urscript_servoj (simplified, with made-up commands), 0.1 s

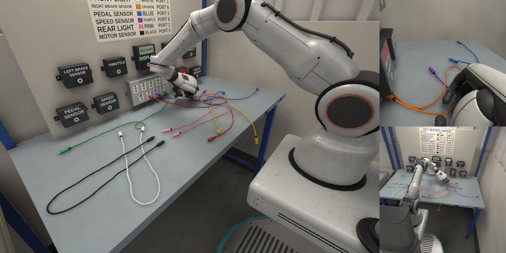R joints 4 54 70 -73 80 134, 767 -233 22, 38 -28 -88, -58 -81 1, 15, tips 24 41 154, 24 92 157, 9 62 106, -14 57 94, -30 55 85. Torso joints 488. Base. Camera 85 503 422, 57 -64 -52, -76 -65 -2
servoj([0.0624, 0.9364, 1.2168, -1.2804, 1.3961, 2.3343])
rq_move(228)
set_thumb([0.024, 0.041, 0.154])
set_index([0.024, 0.092, 0.157])
set_middle([0.009, 0.062, 0.106])
set_ring([-0.014, 0.057, 0.094])
set_little([-0.030, 0.055, 0.085])
set_torso([0.488])
set_base([0.000, 0.000, 0.0000])

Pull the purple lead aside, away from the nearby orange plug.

servoj([0.0649, 0.9448, 1.2092, -1.2804, 1.3934, 2.3344])
set_thumb([0.024, 0.042, 0.155])
set_little([-0.030, 0.055, 0.084])
set_base([0.000, 0.000, 0.0001])
